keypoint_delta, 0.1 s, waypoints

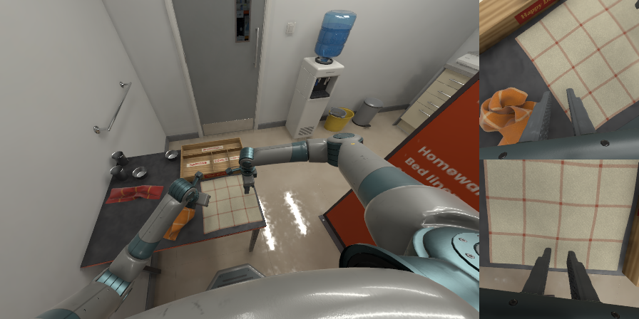R 35 764 426, 0 100 0, -13 0 99, 29. L -182 745 337, 6 96 26, 97 0 -24, 28. Base. Head -12 50. Camera 1634, 0 77 64, 100 0 0

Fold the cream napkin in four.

R504506494502500500496500499 L505506521498505465510502494 B500500499
